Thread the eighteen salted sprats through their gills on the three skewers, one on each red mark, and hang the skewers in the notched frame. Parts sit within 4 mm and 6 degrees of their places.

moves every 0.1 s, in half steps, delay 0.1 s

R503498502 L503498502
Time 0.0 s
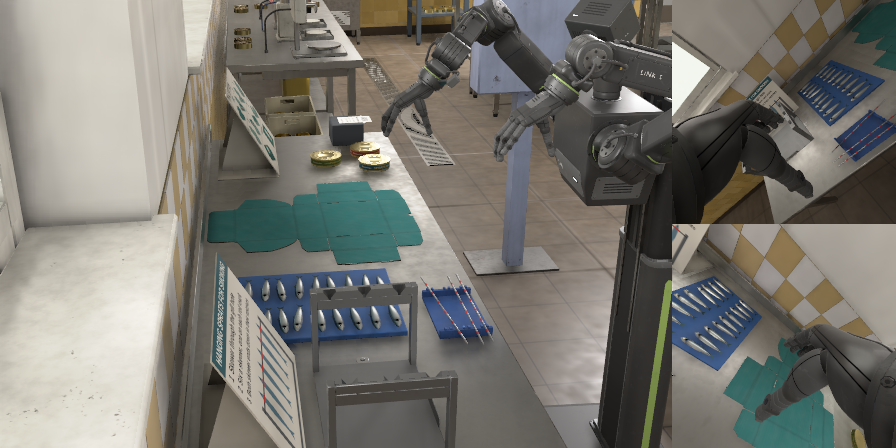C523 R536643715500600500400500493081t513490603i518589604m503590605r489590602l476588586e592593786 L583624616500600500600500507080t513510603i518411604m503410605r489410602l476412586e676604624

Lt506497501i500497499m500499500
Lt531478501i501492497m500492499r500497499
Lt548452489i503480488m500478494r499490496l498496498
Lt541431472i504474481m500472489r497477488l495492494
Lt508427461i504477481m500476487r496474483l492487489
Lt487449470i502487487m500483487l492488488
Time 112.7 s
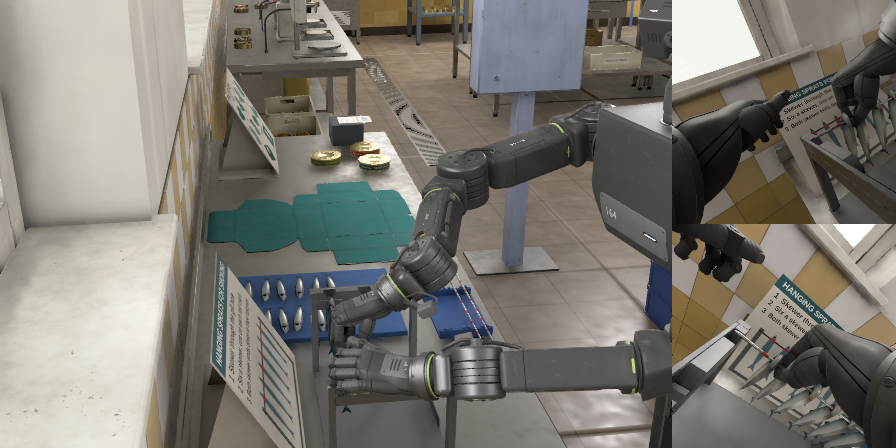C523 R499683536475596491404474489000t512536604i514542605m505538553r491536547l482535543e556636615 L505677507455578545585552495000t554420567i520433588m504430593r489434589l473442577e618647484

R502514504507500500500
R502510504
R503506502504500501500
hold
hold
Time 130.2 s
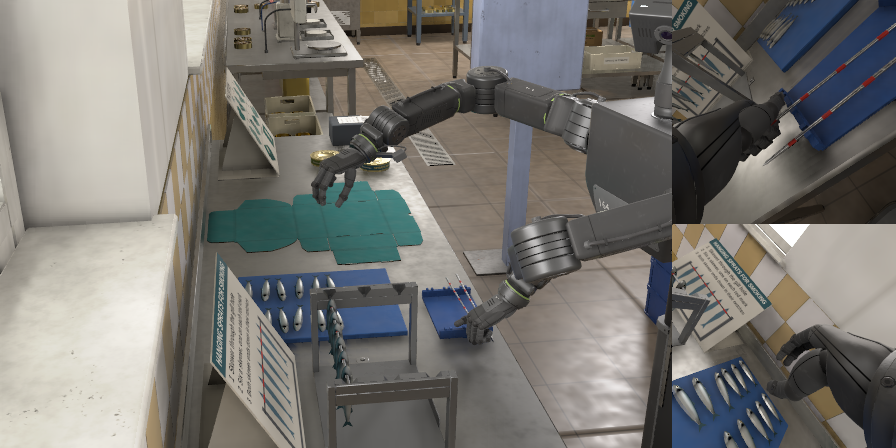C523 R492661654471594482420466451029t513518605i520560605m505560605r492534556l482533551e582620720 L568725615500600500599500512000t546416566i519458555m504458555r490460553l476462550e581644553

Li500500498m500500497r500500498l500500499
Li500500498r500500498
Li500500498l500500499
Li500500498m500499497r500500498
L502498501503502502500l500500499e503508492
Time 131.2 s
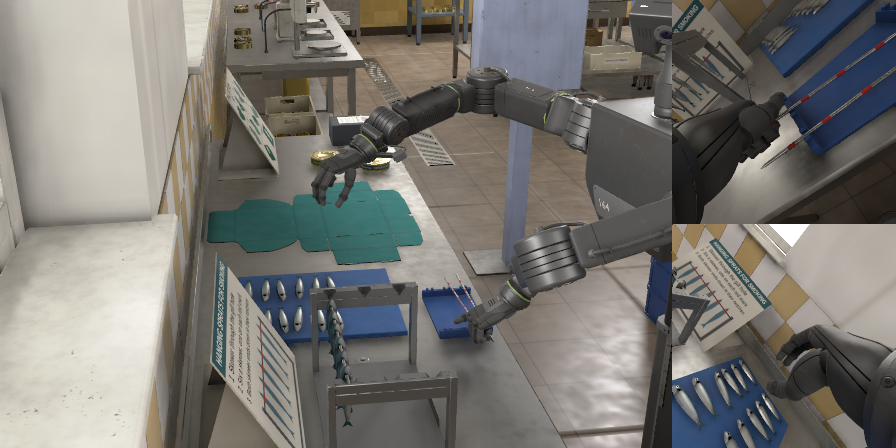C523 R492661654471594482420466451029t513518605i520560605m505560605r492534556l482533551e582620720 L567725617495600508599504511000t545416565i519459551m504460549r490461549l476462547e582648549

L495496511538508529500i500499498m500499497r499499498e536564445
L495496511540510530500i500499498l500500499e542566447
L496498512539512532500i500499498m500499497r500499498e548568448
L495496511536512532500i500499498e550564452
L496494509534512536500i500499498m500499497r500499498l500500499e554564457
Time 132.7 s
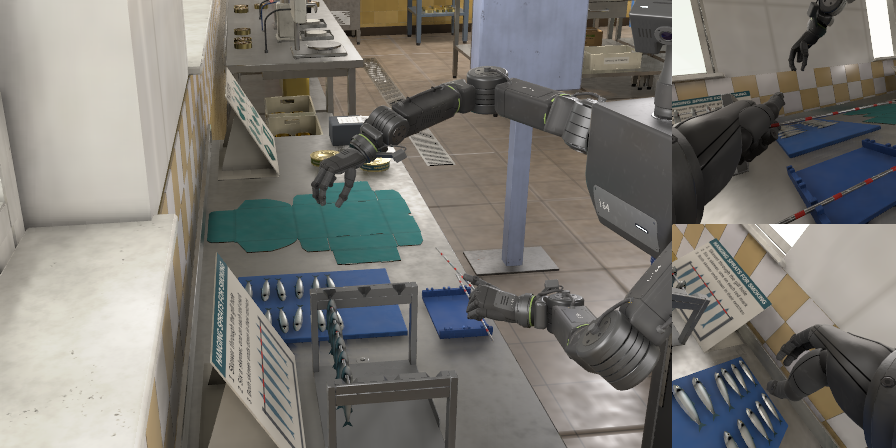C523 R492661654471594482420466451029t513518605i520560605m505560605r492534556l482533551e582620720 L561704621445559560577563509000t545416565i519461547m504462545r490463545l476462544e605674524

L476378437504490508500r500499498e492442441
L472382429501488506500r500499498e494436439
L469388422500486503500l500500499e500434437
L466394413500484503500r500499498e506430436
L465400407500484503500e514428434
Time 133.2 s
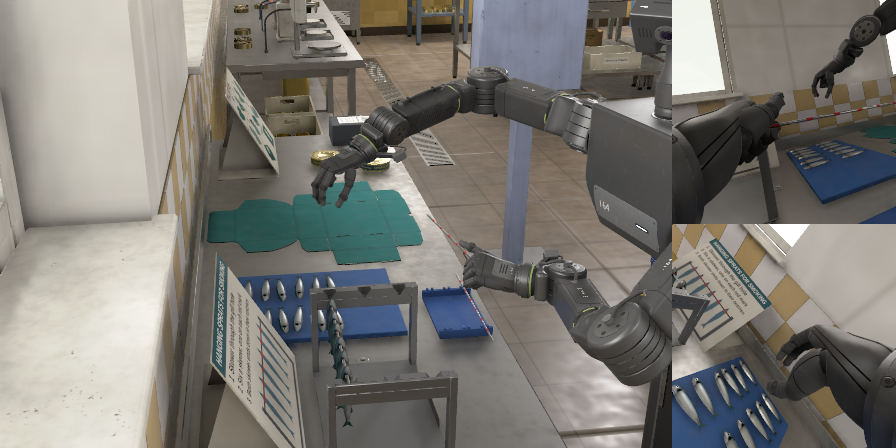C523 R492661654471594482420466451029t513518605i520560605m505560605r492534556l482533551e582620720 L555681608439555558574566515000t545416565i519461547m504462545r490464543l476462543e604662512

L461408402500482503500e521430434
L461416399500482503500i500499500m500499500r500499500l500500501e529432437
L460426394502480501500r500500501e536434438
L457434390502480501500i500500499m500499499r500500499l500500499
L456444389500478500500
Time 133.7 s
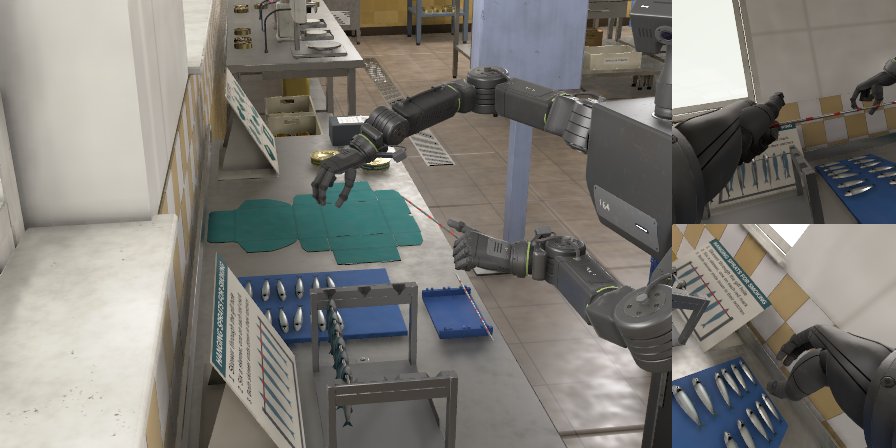C523 R492661654471594482420466451029t513518605i520560605m505560605r492534556l482533551e582620720 L546663589432554550571567523000t545416565i519461548m504462545r490464543l476463544e609648499

L458454393500480500500i500500501m500500501r500500501l500500501
L466466408499482502500i500500501l500500501
L476476432499486502500e527472475
L487486459r500500501l500500501
Li500500501m500500501r500500501
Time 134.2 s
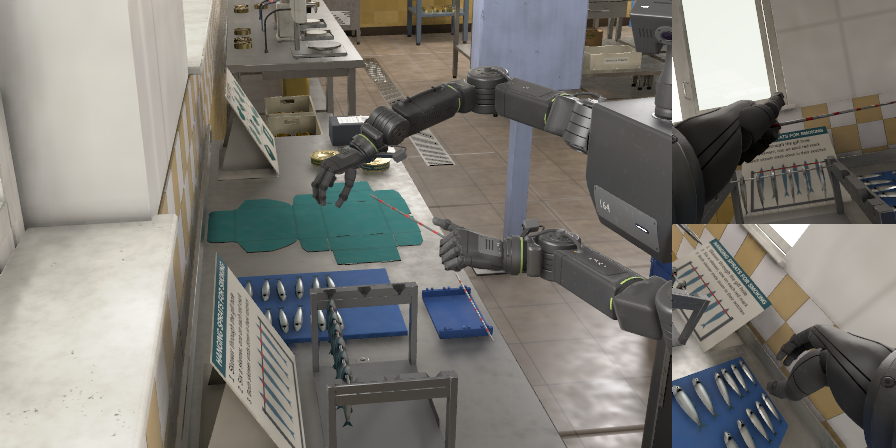C523 R492661654471594482420466451029t513518605i520560605m505560605r492534556l482533551e582620720 L538654569426554541567567532000t545416565i519461548m504463546r490464544l476463544e617640490

Li501499498m500499498r500499497l500500499
hold
hold
R503512492502502497500 L504500498502500501500i500499499
R505530486503508492500
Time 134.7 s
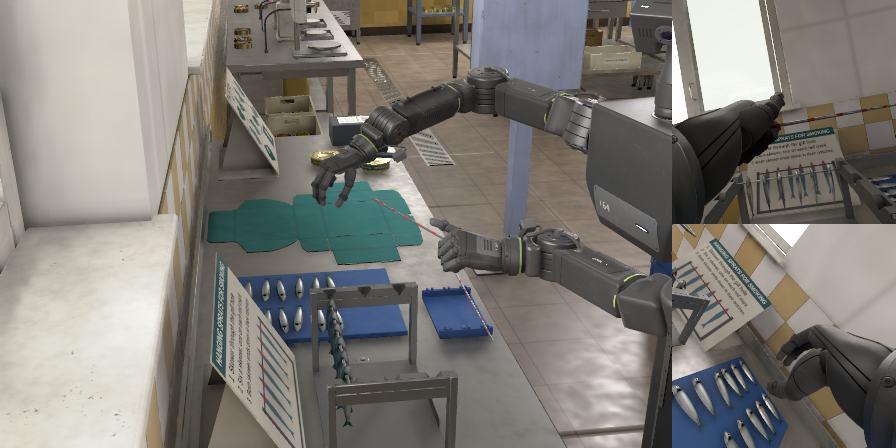C523 R492661654471594482420466451029t513518605i520560605m505560605r492534556l482533551e582620720 L537654567426554539566567533000t545416565i520461547m504463545r490464542l476463543e618639489

R507564473506516485500
R507592461508526479500
R509616452510532475500
R509630448512536472500e425514433
R509636445512536472500 L503498500
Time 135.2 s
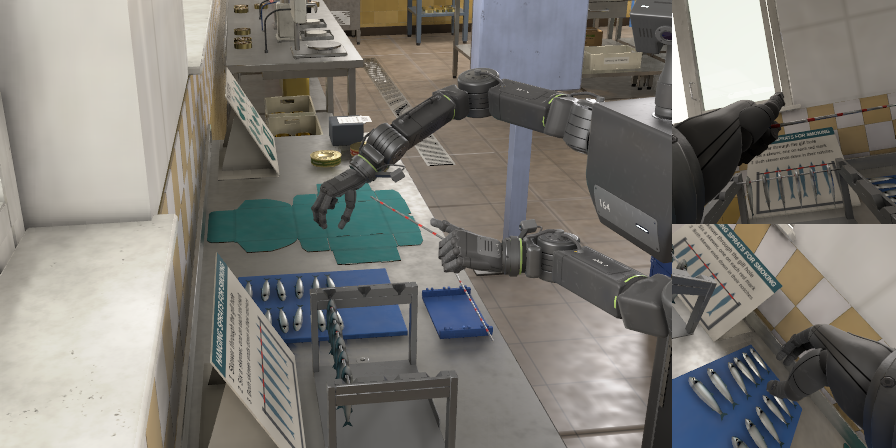C523 R493675649480597488412477459029t513518605i520560605m505560605r492534556l482533551e575621715 L537654567425553540566567534000t545416565i519461547m504463545r490464541l476463543e618639489

R509636448512536472500
R510630454510532475500
R509620462509526480500
R508594474506518487500
R508568486
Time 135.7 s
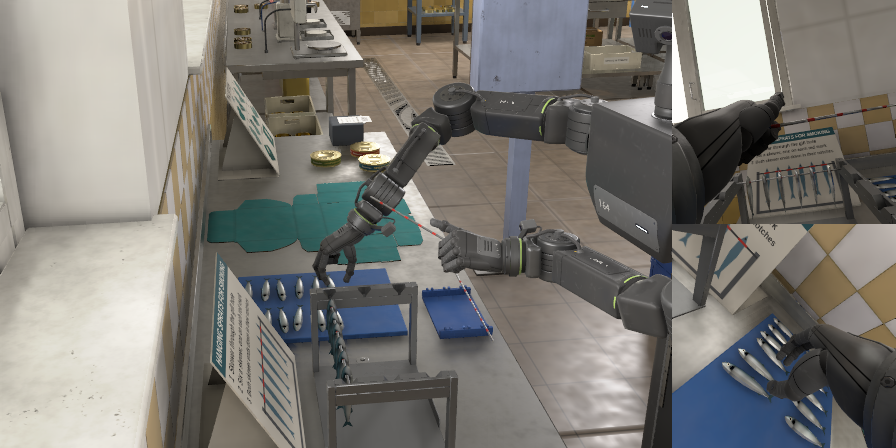C523 R495701640497600499402497480029t513518605i520560605m505560605r492534556l482533551e562627700 L537654567425553540566567534000t545416565i519461547m504463545r490464541l476463543e618639489

R505538493
Re494506488
R503504500500500500500
hold
hold
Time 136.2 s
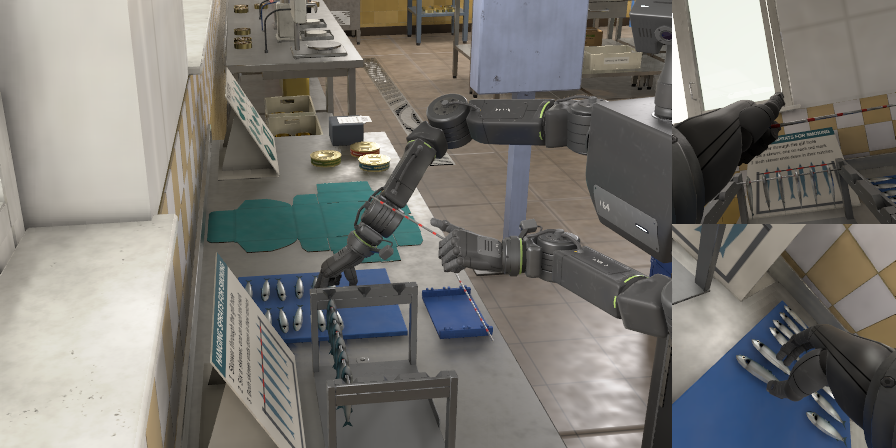C523 R495710638500600500401500484029t513518605i520560605m505560605r492534556l482533551e559631696 L537654567425553540566567533000t545416565i519461547m504463545r490464541l476463543e618639489

hold
hold
R502498501
R500498503
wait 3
R502512501t500503500i500498500m500497500
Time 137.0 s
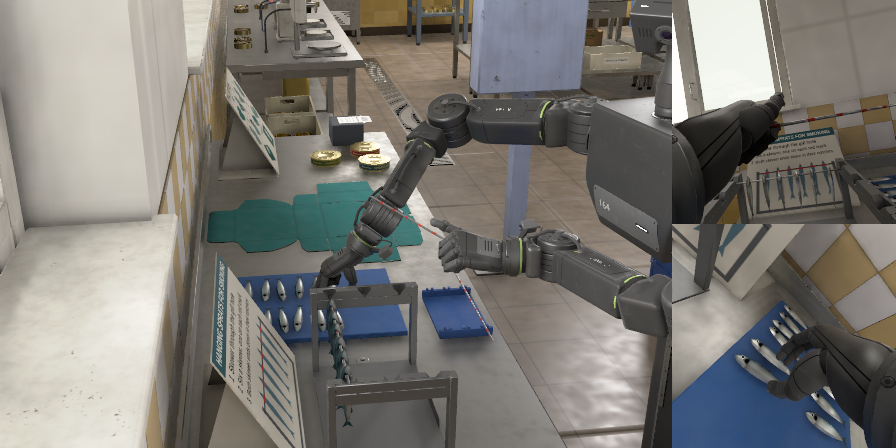C523 R495710638500600500401500484029t513518605i520560605m505560605r492534556l482533551e559631696 L537654567425553540566567533000t545416565i519461547m504463545r490464541l476463543e618639489

R502526501500498500500t500504499i500499500m500499500l500500499
R500538503500496500500t500509498i500497499m500497499r500500498l500500498
R502542504500496500500t500501500i500501500m500499500r500499500l501500500
R500536503t500503500i500498500m500498500r500500499l501500500
R503526502500498500500t500497501i500500501m500500501r500500501l500500501
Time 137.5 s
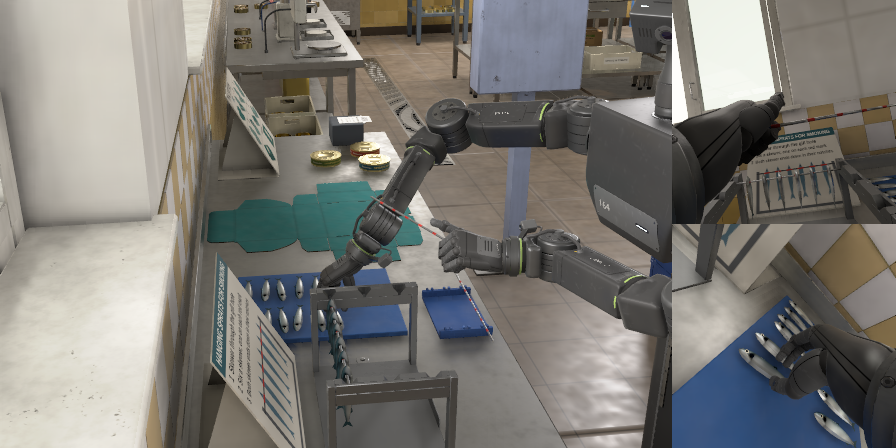C523 R495716639500600500402500482022t513524604i520558605m505558605r492533555l482533550e559634695 L537654567425553540566567533000t545416565i519461547m504463545r490464541l476463543e618639489

R503514500
hold
R503502500
Rt500499500m500501500
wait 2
Rt500505500i500494500m500495500
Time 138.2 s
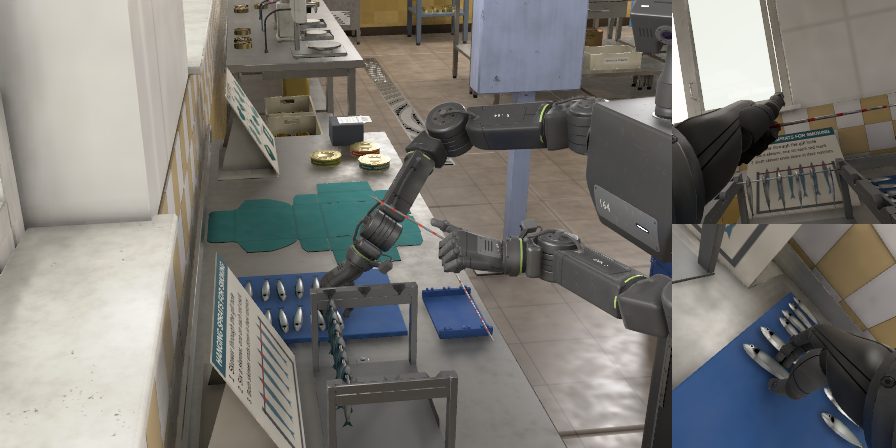C523 R495719639500600500402500482024t513521604i520558606m505557605r492534556l482533550e559636694 L537654567425553540566567533000t545416565i519461547m504463545r490464541l476463543e618639489

hold
Ri500493500m500495500
Rt500499500i500493499m500495500
Rt500503499i500497499m500499499
Rt501509497i499497498m500498498r500500498l500500498
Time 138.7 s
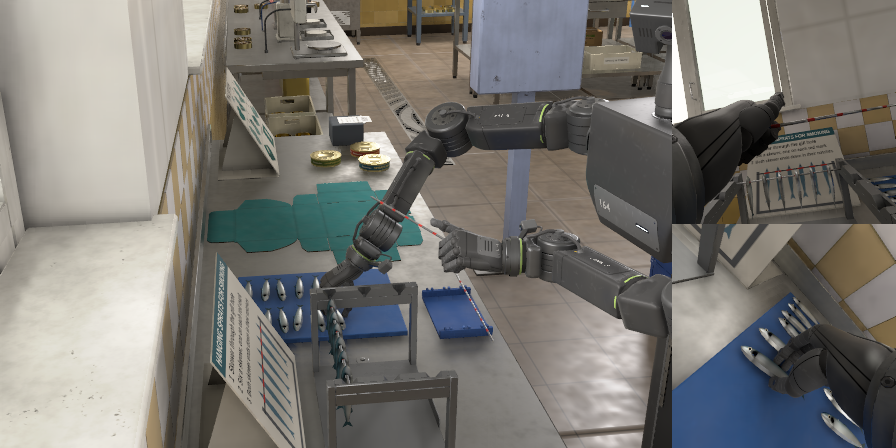C523 R495719639500600500402500482016t512523605i520551606m505551606r492534556l482533550e559636694 L537654567425553540566567533000t545416565i519461547m504463545r490464541l476463543e618639489

Rt502515496i499496498m500497498l501500498
Rr500500497
Rt501511497i499494498m500496498l501501498
Rm500495498r500500498
Rr500500498l500500498
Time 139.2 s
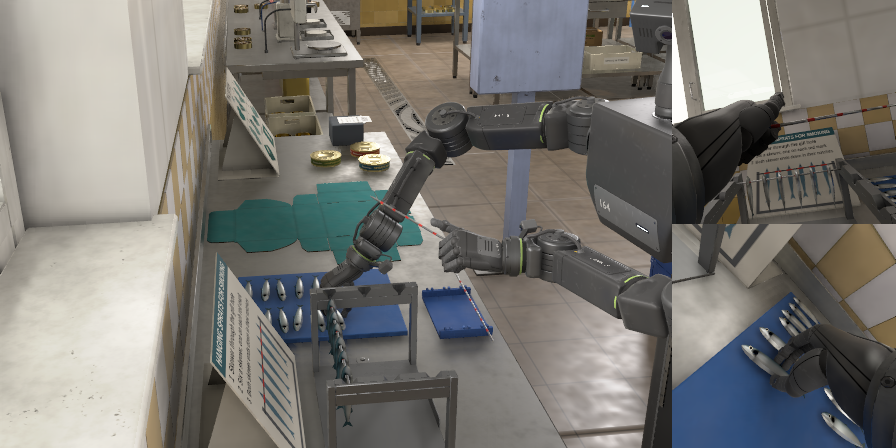C523 R495719639500600500402500482013t513526604i520552605m505552605r492534552l483533547e559636694 L537654567425553540566567533000t545416565i519461547m504463545r490464541l476463543e618639489

Rr500500498l500500498
R502496501
R502490501r500500498l500500498
R503472500498500499500
R503446500497500498500e502466511
R504420498491502489500r500501498l500501499
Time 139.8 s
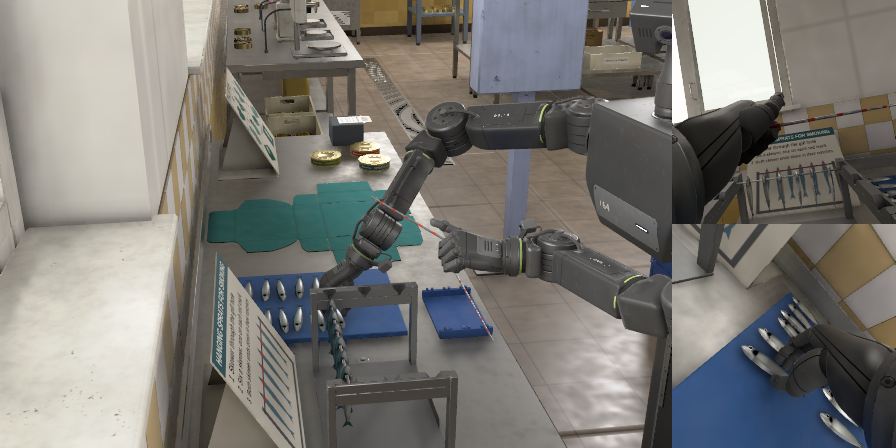C523 R495718639500600500402500482013t513526604i520552605m506552605r492534549l482533544e559635694 L537654567425553540566567533000t545416565i519461547m504463545r490464541l476463543e618639489

R506400499482506477500
R508394499470508462500
R509396497460508453500
R511402495451504448500
R510406492442500450500r499501499l500501499
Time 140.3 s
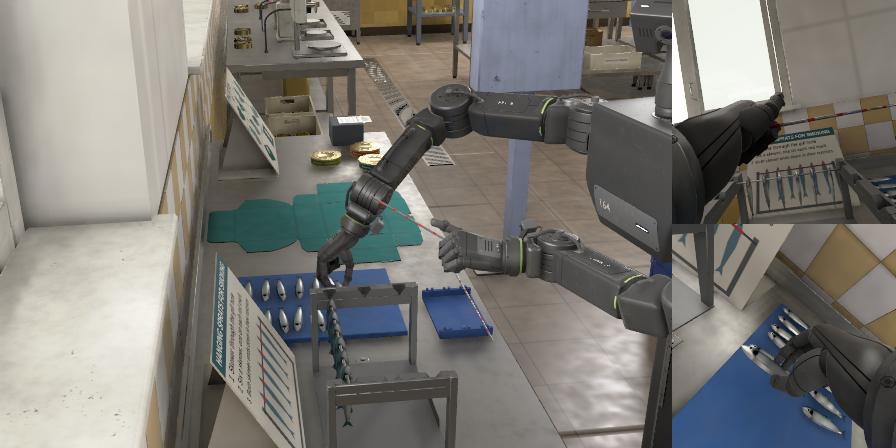C523 R496701639517598487402515485013t513526604i520552605m506552605r492534548l482534543e561626699 L537654567425553540566567533000t545416565i519461547m504463545r490464541l476463543e618639489

R511410495436496453500
R511414495432494457500
R509418497429494462500
R511424495427494468500
R512426496424494476500
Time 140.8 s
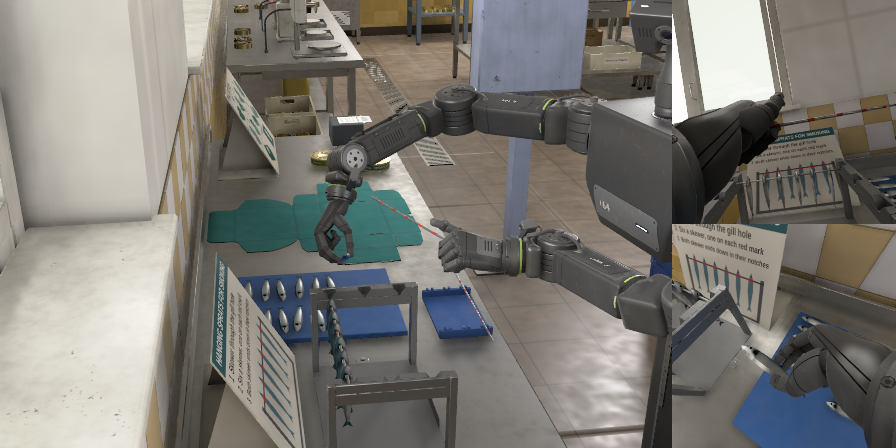C523 R499683636546574451411536472013t513526604i520552605m506552605r491535547l481535543e563627702 L537654567425553540566567533000t545416565i519461547m504463545r490464541l476463543e618639489

R512430496422494482500
R514432498420498488500e518558510
R514434498419500494500e517568507
R514438498420504500500e524576507
R515442496423506505500e527578504
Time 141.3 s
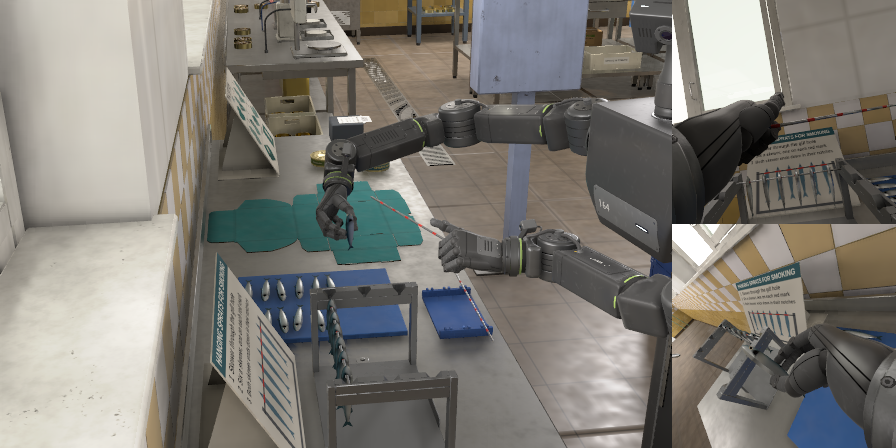C523 R501668634555535424417527452013t513526604i520552605m506552605r491535547l481535543e567637705 L537654567425553540566567533000t545416565i519461547m504463545r490464541l476463543e618639489

R519450487432508506500e530576502
R526462474447508507500e527566499
R527474468465506505500e523550499
R526486467479504502500e516534499
R519492472e509522497
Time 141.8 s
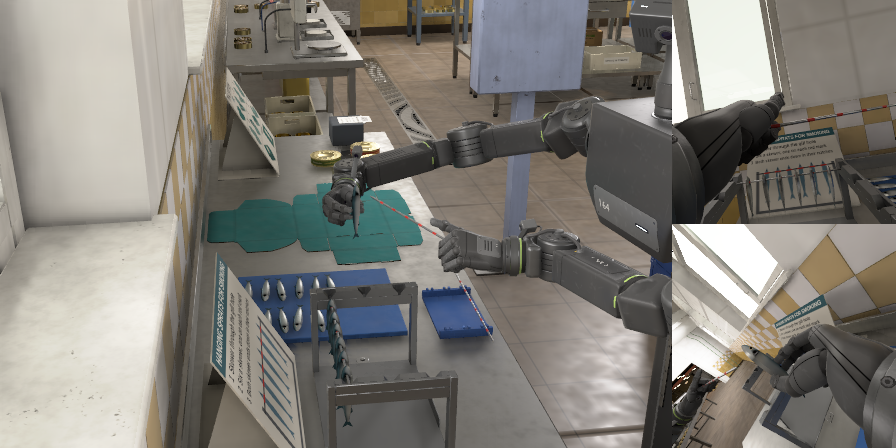C523 R505657630551502414414502449013t513526604i520552605m506552605r491535547l481535543e572649706 L537654567425553540566567533000t545416565i519461547m504463545r490464541l476463543e618639489

Rt502511497i499495499r500501500e503516495
hold
hold
hold
hold
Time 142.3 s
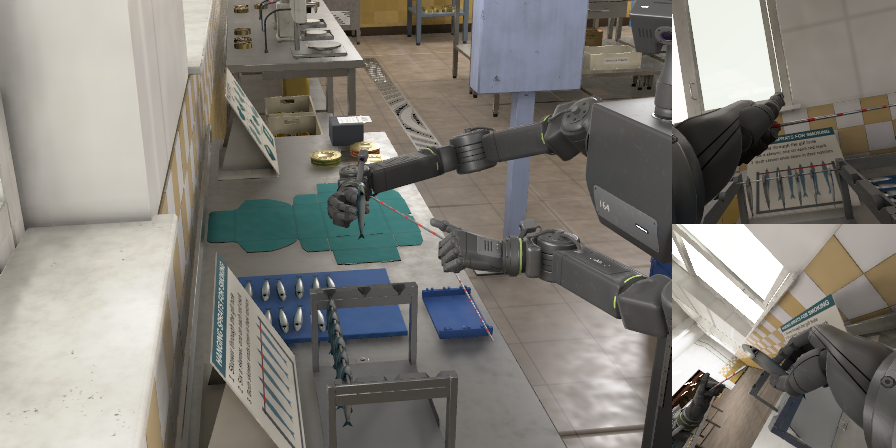C523 R507657627550499414414500450013t513527604i520553606m506552605r491536547l481535543e573652706 L537654567425553540566567533000t545416565i519461547m504463545r490464541l476463543e618639489

hold
R511500505
R518502510
R521504508e515506510
R522504503e514510508
R518502495e509514501
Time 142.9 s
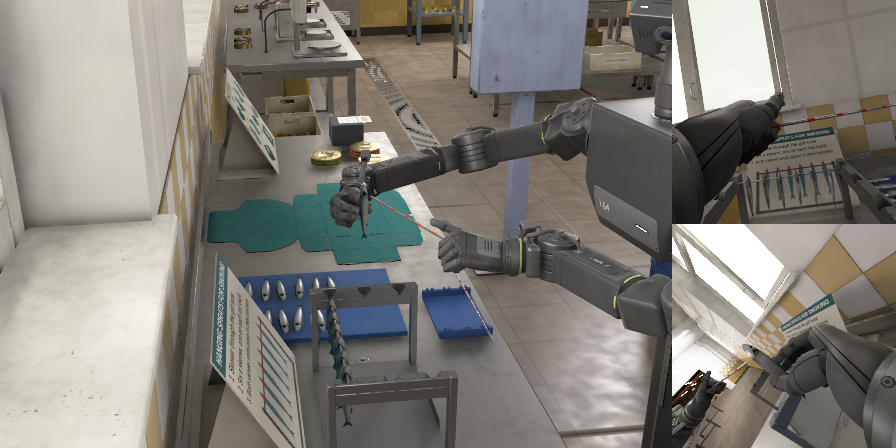C523 R508657628550499414414500450013t513527604i520553606m506552605r491536547l481535543e575652707 L537654567425553540566567533000t545416565i519461547m504463545r490464541l476463543e618639489

R512500494e507514497
R507498493e503514495
R506498495e502512494
R508498489e500512493
R515498479e503516492
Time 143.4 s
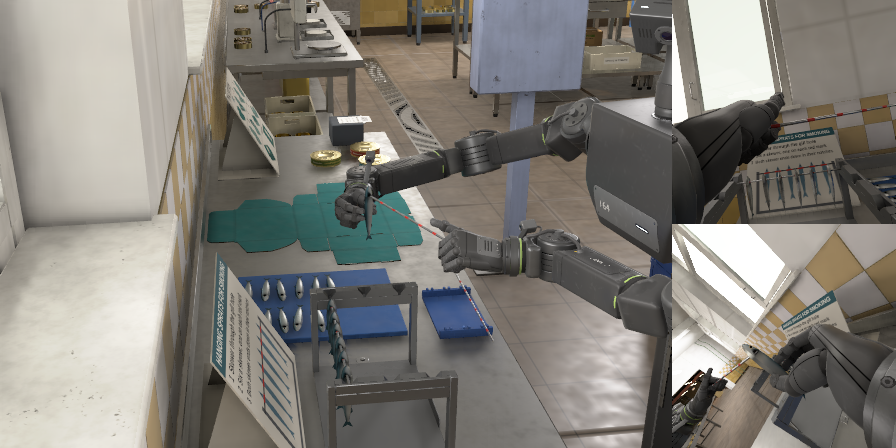C523 R510657627550499414414500450013t513527604i520553606m506552605r491536547l481535543e577655707 L537654567425553540566567533000t545416565i519461547m504463545r490464541l476463543e618639489

R526498455e507524490
R540498433501502498500e510536485
R552496407e512548476
R561496391501502498500e510554468
R567494383501504498500e504546466
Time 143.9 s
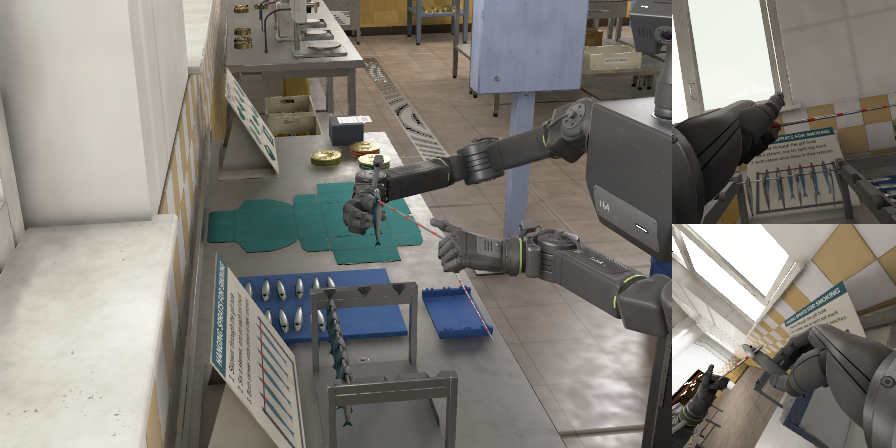C523 R515658618550499413413501450013t513527604i520553606m506552605r491536547l481535543e578660706 L537654567425553540566567533000t545416565i519461547m504463545r490464541l476463543e618639489

R569494380e494532467
R570494378e483516469
R571494377500502497500
R571494377500504497500
R569494380
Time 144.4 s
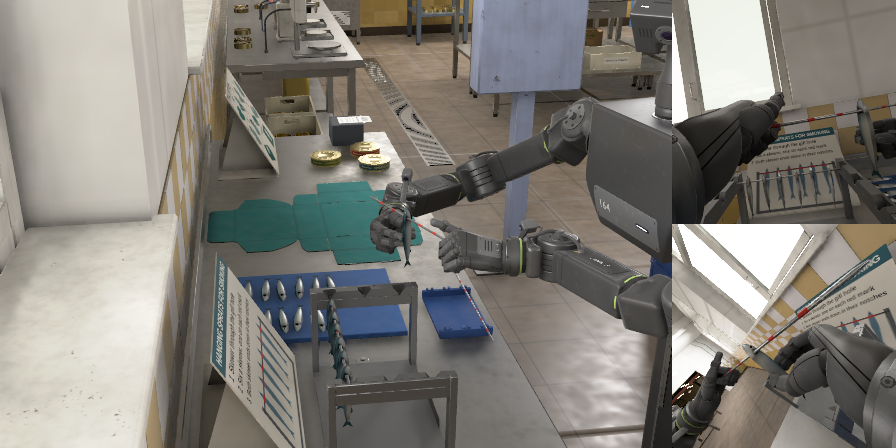C523 R528657594548499412413502452013t513527604i520553606m506552605r491536547l481535542e577666699 L537654567425553540566567534000t545416565i519461547m504463545r490464541l476463543e618639489

R562496394
R551498413
R537500440
R524500463t500510497i499493498
hold
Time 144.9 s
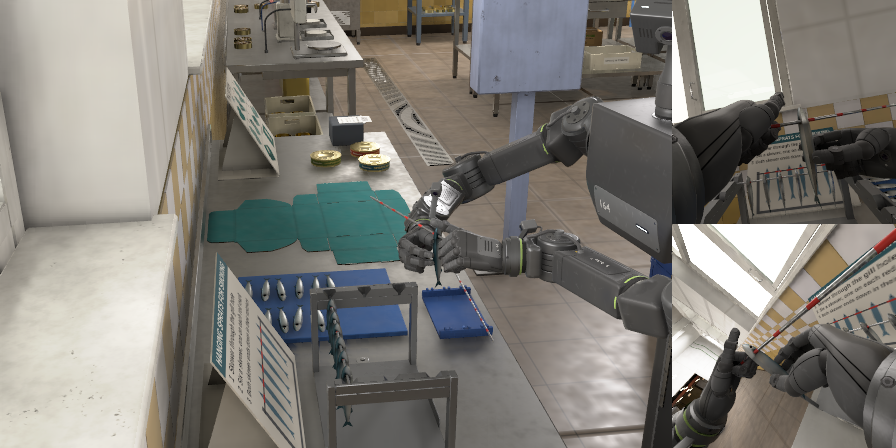C523 R539656573547498412412503453013t513527604i520553606m506552605r491536547l481535542e569663691 L537654566425553540566567534000t545416565i519461547m504463545r490464541l476463543e618639489

R507500493
hold
hold
hold
Rt500505499i500497499m500498499
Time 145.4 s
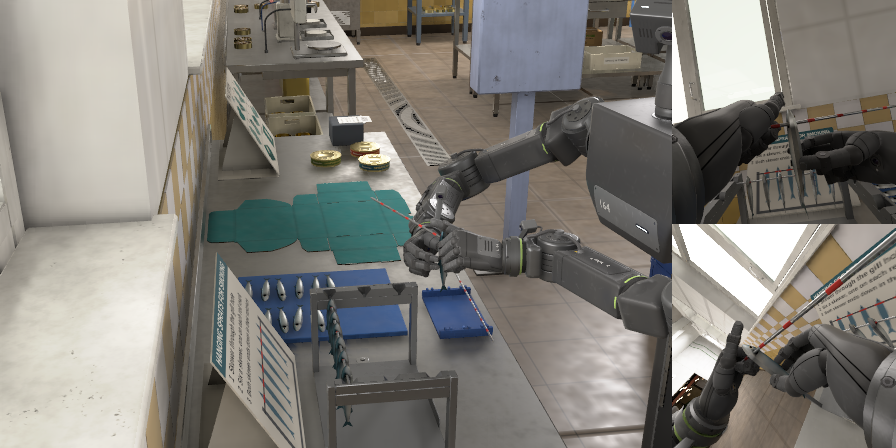C523 R541657571547498412412503453013t513527604i520552606m506552605r491536547l481535542e567661690 L537654566425553540566567533000t545416565i519461547m504463545r490464541l476463543e618639489

R503500500501500498500t499500500i500499500m500499500
Rt500499500i500501500m500501500
Rt500499500i500502500m500502500
Rt500499500i500503500m500503500
Rt500498500i500503500m500503500
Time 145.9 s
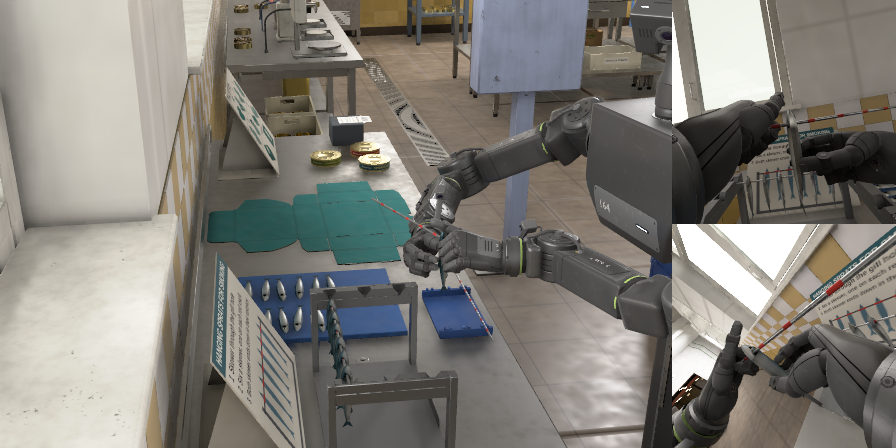C523 R541657571547498412412504453017t513524604i520554606m506554605r491536547l481535542e566661690 L537654566425553540566567534000t545416565i519461547m504463545r490464541l476463543e618639489

Rt500495500i500506500m500505500r500499503l500499503
hold
Ri500503500r500499506l501498505
Rt500498500r500499504l500500503 Lr499499499
Rr500500503l500500501
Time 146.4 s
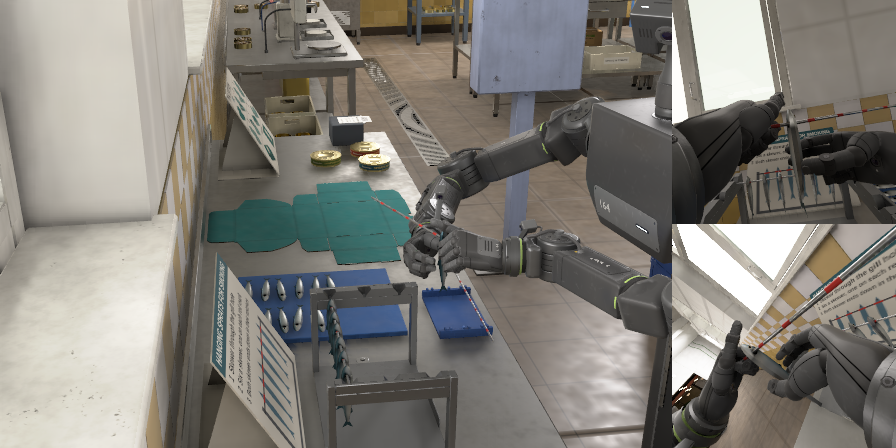C523 R541657571547498412412504453028t512520604i520560606m506559605r491535552l482534547e566661690 L537654566425553540566567534000t545416565i519461547m504463545r490464541l476463543e618639489

Rr500500502l500500501
R503498502 Lr500499499
R502498504
R495498514r500500501l500500501
R485500531 Lr500499499
R470500560
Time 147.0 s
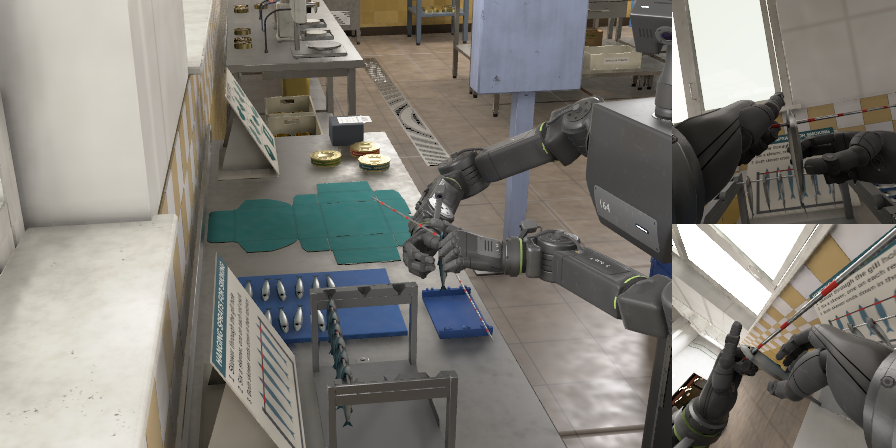C523 R540657573547498412412504453029t512519604i520560606m506559605r491534555l481534549e568662691 L537654566425553540566567534000t545416565i519461547m504463545r489465541l476463543e618639489

R455502593r500499501l501500501
R441504620e554526545 Lr500499499
R431504637 Lm500498499
R427504647499500502500l500499500 Lr500499498
R425502650
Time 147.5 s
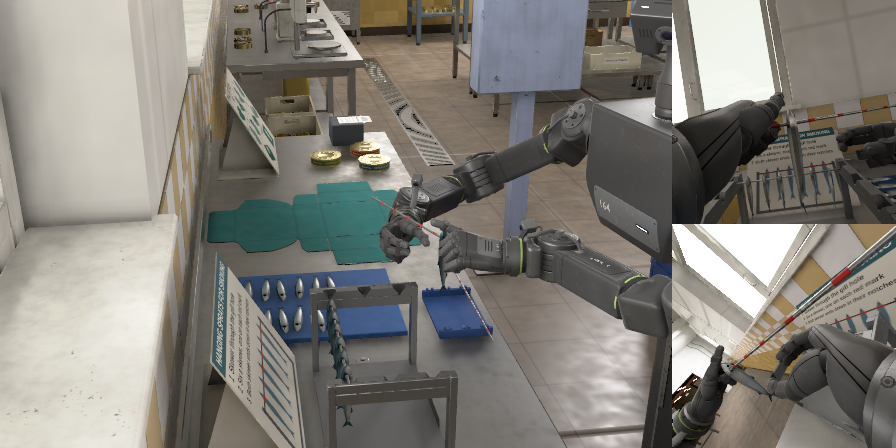C523 R528658595547499412412504453029t512519604i520560606m506560605r491533556l482533550e578666700 L537654567425553540566567533000t545416565i519461547m504463545r490465540l476463543e618639489

R424504651
R425506650502500501500e512482525 Ll500500499
R430512642509502504500e503472524
R440524631525504510500e496460527
R451536615541506514500e494450530
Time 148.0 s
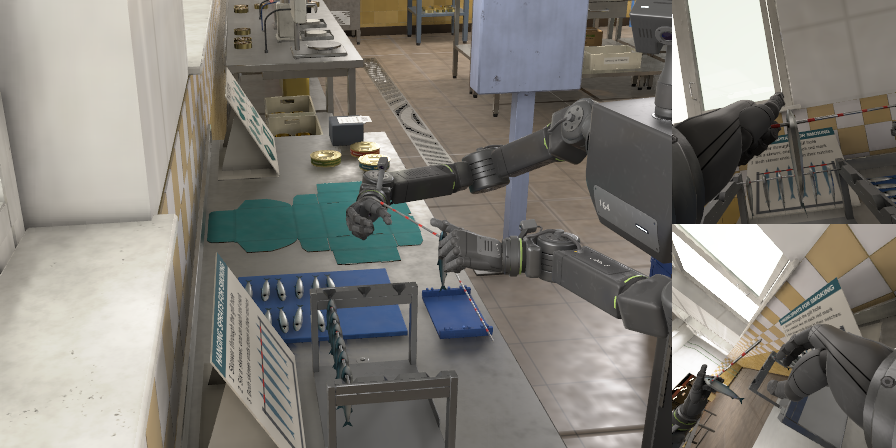C523 R514660621546502411411504454029t512519604i520560606m506560605r491533556l482533550e581664705 L537654567425553540566567533000t545416565i519461547m504463545r490465539l476463542e618639489

R461550602557508520500e496442534 Li500498499
R466558591567510523500
R470564584572512526500
R472564583575512525500
R473566581575512525500
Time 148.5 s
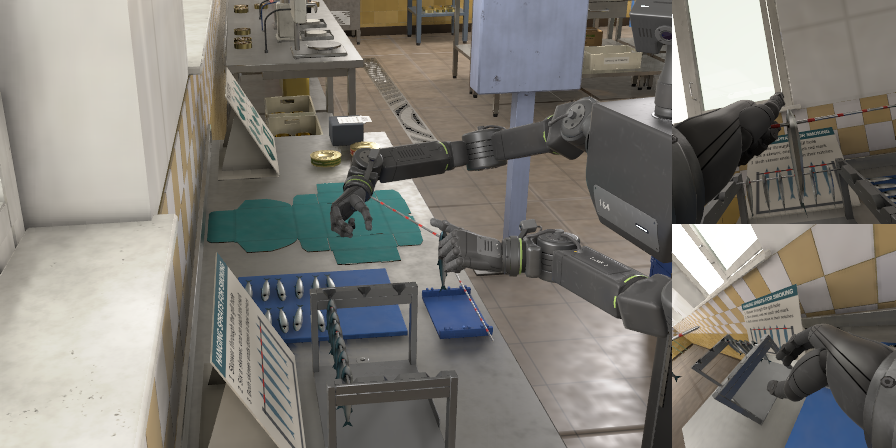C523 R506672641538542418408508462029t512519604i520560606m506560605r491533556l482533550e581653712 L537654567425553540566567533000t545416565i519461547m504463545r490465539l476463542e618639489

R473566581575512525500
R472566578577512527500
R473566577577510527500
R473568577577510527500
R473570577577512527500
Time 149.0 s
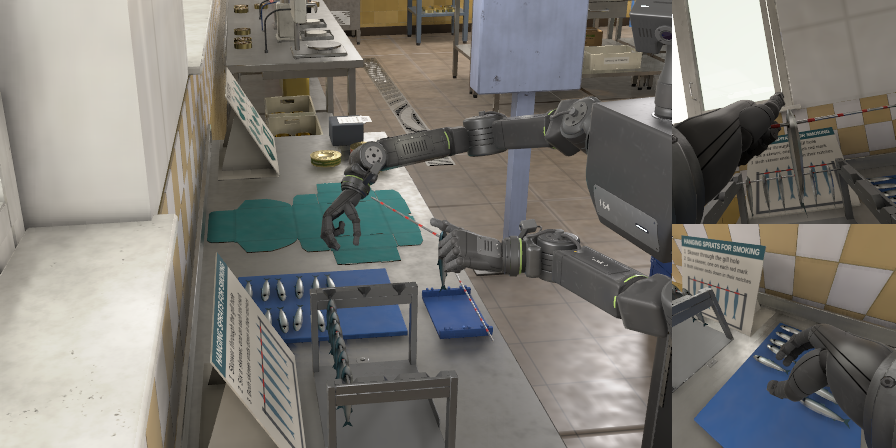C523 R499688658521583449404509474029t512519604i520560606m506560605r491533556l482533550e581646716 L537654567425553540566567533000t545416565i519461547m504463545r490465539l476463542e618639489

R473570574574512527500
R476572566569510526500
R480576557560508522500
R487572540545506516500
R493562524529504511500
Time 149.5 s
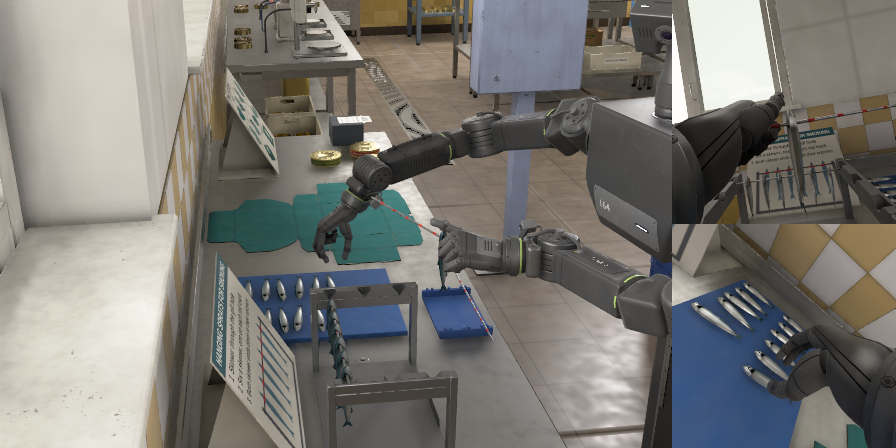C523 R493703674504600491401502484029t512519604i520560606m506560605r491533556l482533550e581646715 L537654567425553540566567533000t545416565i519461547m504463545r490465539l476463542e618639489

R498542510
R502524501
R503510500
hold
hold
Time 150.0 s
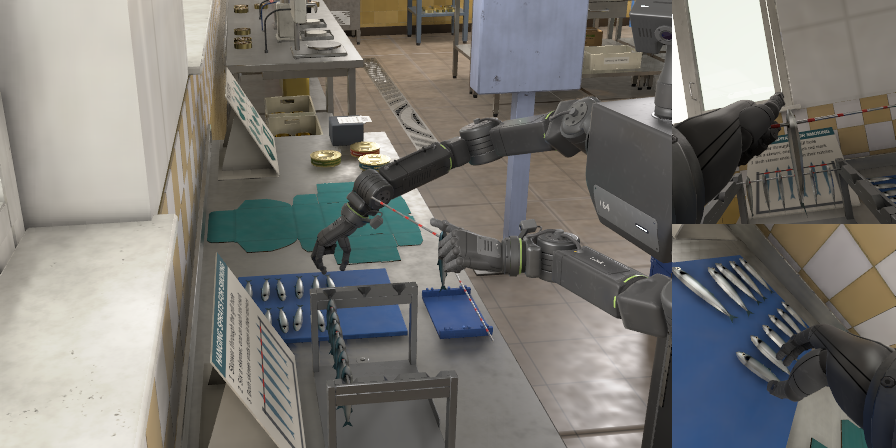C523 R492710676501600501401501485029t512519604i520560606m506560605r491533556l482533550e580649714 L537654567425553540566567533000t545416565i519461547m504463545r490465539l476463542e618639489

hold
R501512498t500503500i500497500m500498500
R498526499t500504500m499499500r500500499
R497538500499500502500t501508499i499495499m499496499r500500498l501500499
R496542499t500501500i500498500m500499500r500501500l501500500
R498536499i500500499
